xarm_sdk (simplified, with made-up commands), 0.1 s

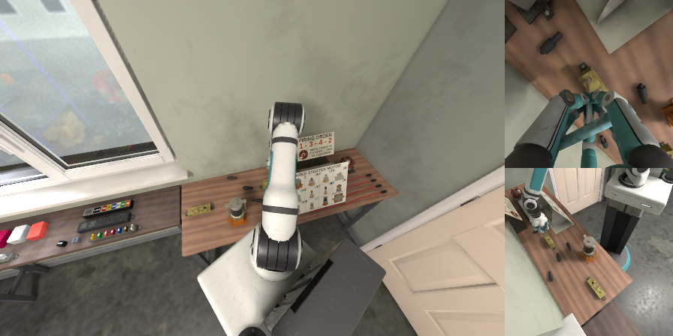R 435 -425 142, -2 -5 -100, 43 90 -6, 2, tips 0 -9 146, 9 -3 146, 5 7 146, -5 7 146, -8 -2 146. Base. Camera 1 134 1008, 49 -42 -77, -65 -76 0
arm.set_servo_cartesian([434.5, -425.0, 142.1, -176.8, 0.1, 154.7])
arm.set_gripper_position(10)
arm.move_thumb(0.0, -9.2, 146.1)
arm.move_index(8.8, -2.8, 146.0)
arm.move_middle(5.4, 7.1, 146.3)
arm.move_ring(-4.9, 7.2, 146.1)
arm.move_little(-8.4, -2.4, 146.4)
base.move(0.0, 0.0, 0.0)

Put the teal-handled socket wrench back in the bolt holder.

arm.set_servo_cartesian([432.8, -427.3, 139.3, -178.5, 0.1, 154.6])
arm.set_gripper_position(111)
arm.move_thumb(-1.0, 8.1, 134.9)
arm.move_index(-17.1, 2.7, 126.9)
arm.move_middle(-13.9, -19.9, 119.3)
arm.move_ring(15.5, -16.2, 121.1)
arm.move_little(17.6, 8.8, 125.3)
base.move(0.1, -0.1, 0.0)
